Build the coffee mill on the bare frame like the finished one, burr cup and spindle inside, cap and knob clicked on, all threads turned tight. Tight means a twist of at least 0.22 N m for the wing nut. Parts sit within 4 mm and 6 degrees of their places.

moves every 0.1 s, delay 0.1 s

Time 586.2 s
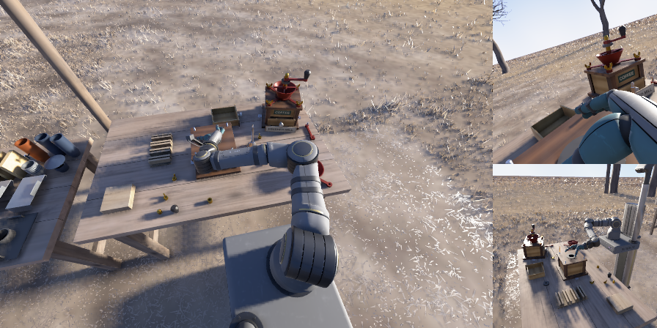C555 R467643393447545572578493562081t512491604i518590604m504595604e548611334 E489554

hold
R504494502496499496500t501498499i500499500m500495501
R507490505492499492500
R513487509488498488500
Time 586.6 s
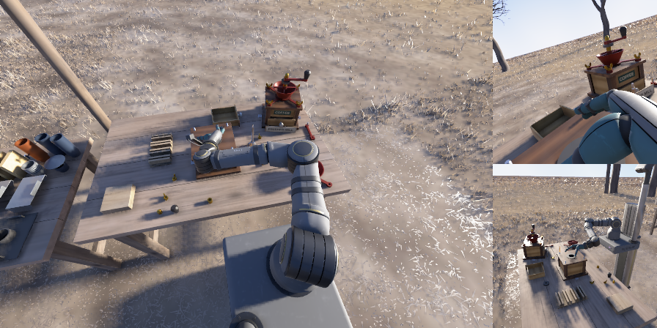C555 R468642394449550570578492562081t513490603i518587605m504592605e549609333 E489554

R517489513486498486500
R520491515485498484500m500499500
R521493516484498483500i500504499
R521494515484497483500
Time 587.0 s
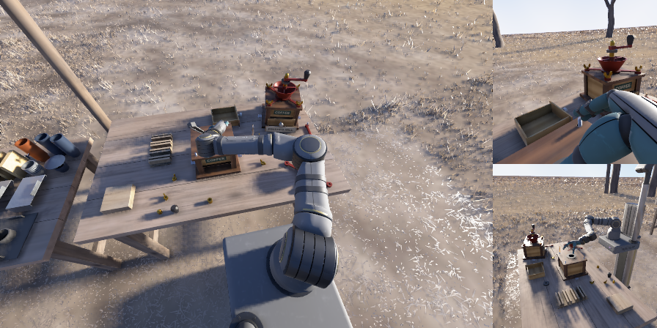C555 R474640398457568560575490565081t513489603i518585605m504590605e551604333 E489554

R521495515484497482500e499491499
R521496515485497482500e495492500
R520498515486497482500
R519500515486498482500
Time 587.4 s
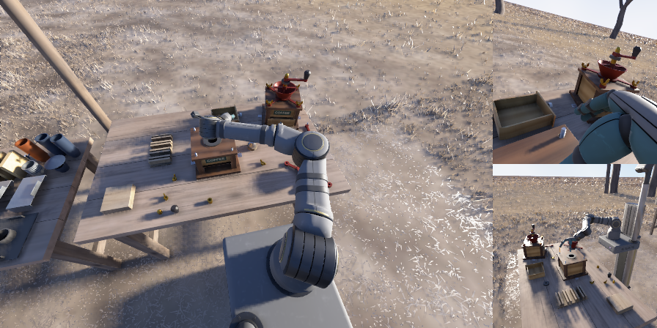C555 R482639403474587541570487571081t513489603i518588604m504590605e550600332 E489554

R516502513486498482500
R504504506487498482500
R492506498488497482500
R482506492488497482500
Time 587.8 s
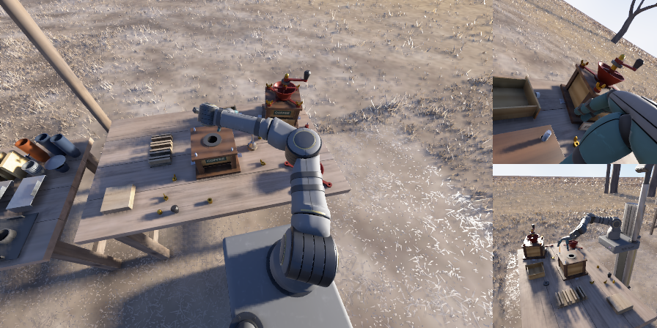C555 R486640405491596527565485574081t513489603i518588604m504590605e545598333 E489554

R480506490489498483500
R484507491492499487500
R490510494495499492500
R497508497
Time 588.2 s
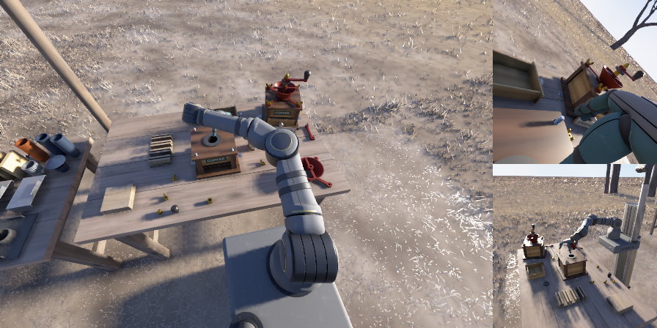C555 R480643402509598515560483578081t513489603i518588604m504590605e531598332 E489554

hold
hold
R501500500500500500500
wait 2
R501500499500504500500
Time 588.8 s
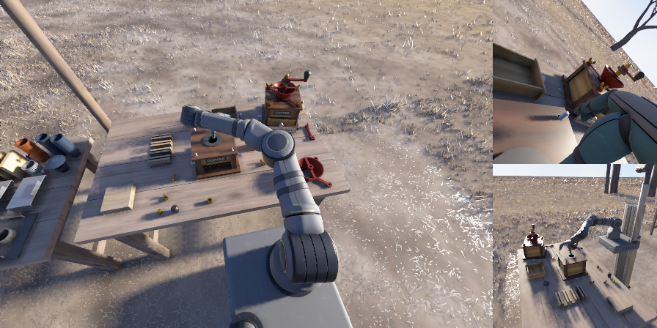C555 R480645402510598514560483578081t513489603i518588604m504590605e529599332 E489554

R503501498500508500500
R504502497500512500500
R506503496500515499500e484509498
R506504495500516499500
